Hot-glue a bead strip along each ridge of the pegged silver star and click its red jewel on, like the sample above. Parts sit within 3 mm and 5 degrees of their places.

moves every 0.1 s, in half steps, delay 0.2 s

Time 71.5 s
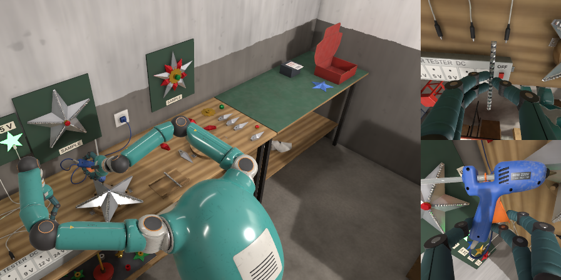C538 R371754530423547543515579440040t500462646i512534647m488503647e473713551 L351764466514596477572506569003t500510645i512490646m488490646e380720414

hold
R502504499t500527493i500484496m500472482
R503508497t500539486i500473492m500464474
R497508500t500541484i500472491m500463472
R491504505t500541484i500476493m500462472 Li500511495
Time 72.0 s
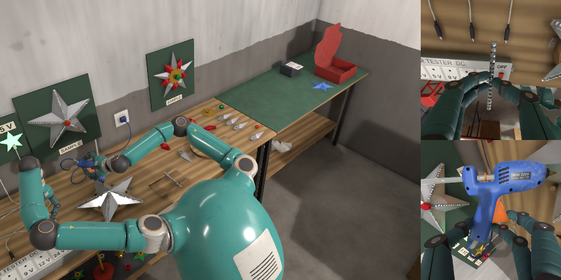C538 R371754530423547543515579440039t500462646i512534647m488503647e473713551 L352764466514596477572506569003t500510645i512490646m488490646e379720414

R480506517i500482495m500462471
R472510529m500461471
R467512536
R466514537e495514497
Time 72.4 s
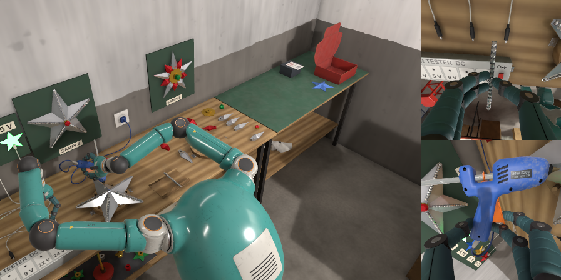C538 R369756532423547543515579440034t500464645i512527646m488504647e472715551 L352764466514596477572506569003t500510645i512491646m488490646e379720414

R465514535
R465510535
R467512536
R470512533
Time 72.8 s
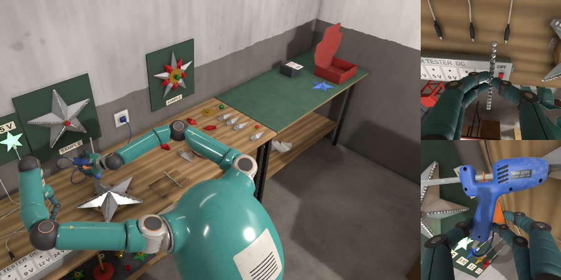C538 R361759540423547543515579440035t500464645i512527646m488504647e471719550 L352765466514596477572506569003t500510645i512491646m488490646e379720415

R477508525
R485504516
R494502508
R498500501
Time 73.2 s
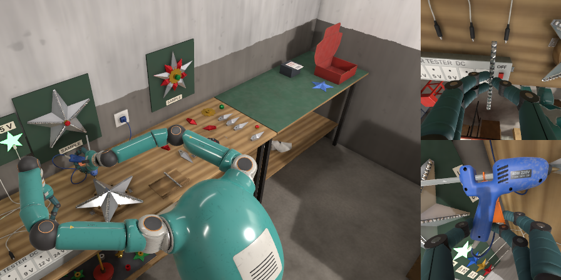C538 R355761546423547543515579440035t500464645i512527646m488504647e469724548 L352764466514596477572506569003t500510645i512491646m488490646e379720414

hold
hold
R503498500t500538487i500485496m500464475 L511502528
R504496502t500532491i500490498m500468479 L521504558
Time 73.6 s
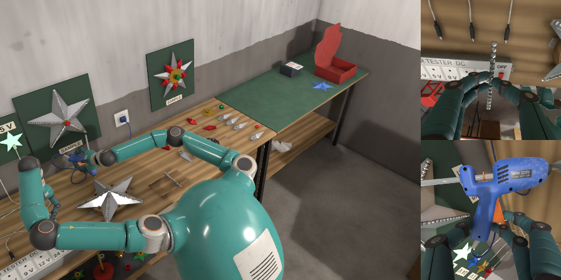C538 R354762548423547543515579440035t500464645i512527646m488504647e468725548 L352764466514596477572506569003t500510645i512491646m488490646e379720414

R511484509t500527493i500494499m500471482 L534508592501498502500m500509497
R517468517t500523495i500495499m500473483 L543510616
R528450526t500521496i500494499m500474485 L547510626e496498603
R541444539t500520496m500476485 L548510627501500502500e507486607
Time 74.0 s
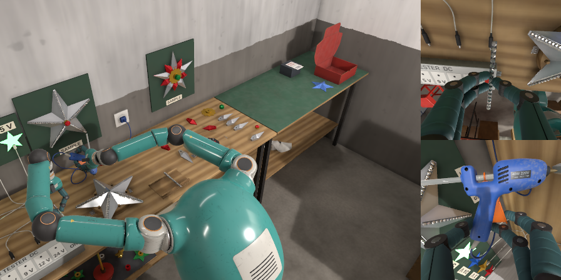C538 R355759549423547543515579440037t500463645i512531647m488504647e469724549 L357766481513597478572506570003t500510645i512491646m488490646e378720423

R563458559497500497500t500519496i500492498m500477486 L547508626e517484609
R585478578494500492500t500518496i500492498m500478487e580464582 L547510623501498502500
R596496591492500491500t500518497i500493498m500479488e595474587 L545518617
R602508595491500489500t500517497e598486582 L539528604503498500500
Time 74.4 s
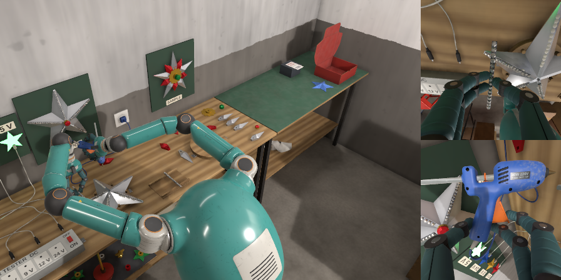C538 R367750560424549542516578439039t500462646i512533647m488503647e478716560 L367768509513597478571506570003t500510645i512491646m488490646e379718447

R603516596491500489500e605494574 L530540585
R602514595489500491500i500492499m500480489e607500564 L523546564501500502500
R602514595489500491500e605502552 L518540545
R603510596492500491500e606500541 L512528532
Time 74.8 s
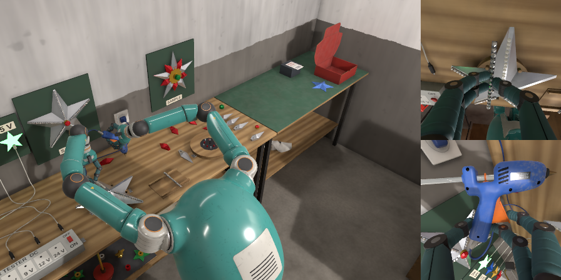C538 R389752580427557538522572434040t500462646i512534647m488503647e500712578 L376775530513597479570506571003t500510645i512491646m488490646e385721468

R603514596492500491500t500517497e603502531 L506516516
R598514593492500491500
R578508573494500492500
R557506551495502494500
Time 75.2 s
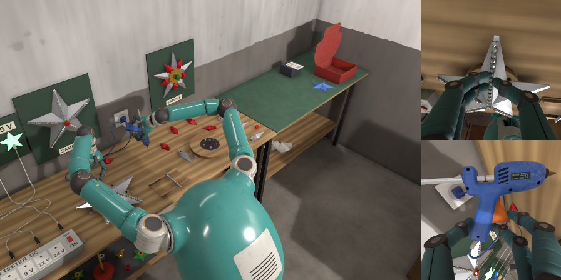C538 R412755602431564534526566429040t500462646i512534647m488503647e524713587 L378781536513597479571506571003t500510645i512491646m488490646e389725476

R529502528
R508502509499500498500
hold
R499498498
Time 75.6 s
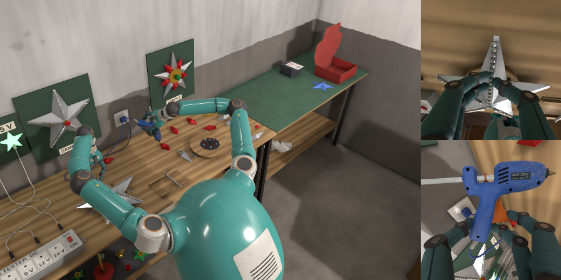C538 R423757611433567532528562427040t500462646i512534647m488503647e536714590 L378780536513597479571506571003t500510645i512491646m488490646e389725476

hold
R500498500
hold
L500502500498500501500
L500506503494502502500
L502512506493502504500
